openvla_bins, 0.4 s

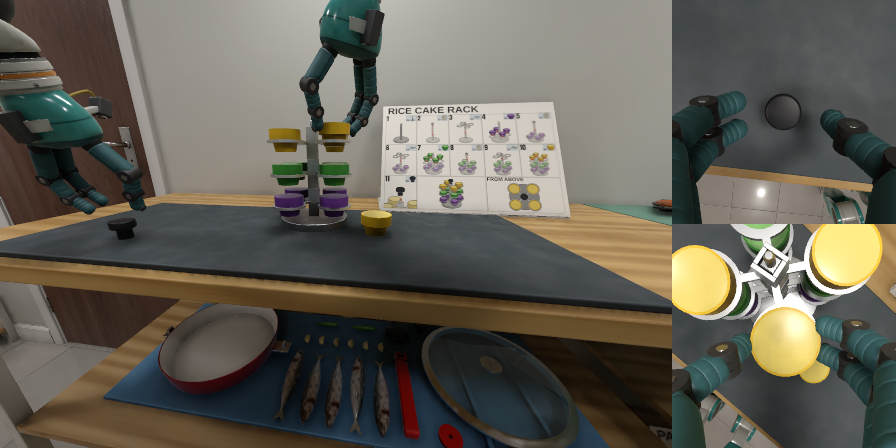R -2 -162 357, -21 80 56, 81 -18 56, 44, tips 0 -31 145, 12 30 147, -12 30 147. L -343 -36 344, 2 78 62, 100 3 -7, 55, tips 0 36 146, 12 -36 146, -12 -36 147. Camera 142, 0 -95 -30

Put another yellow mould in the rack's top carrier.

128 133 130 128 128 128 60 128 128 128 128 128 128 128 128 128 128 128 128 128 128 128 109 128 127 128 128 130 128 128 130 128
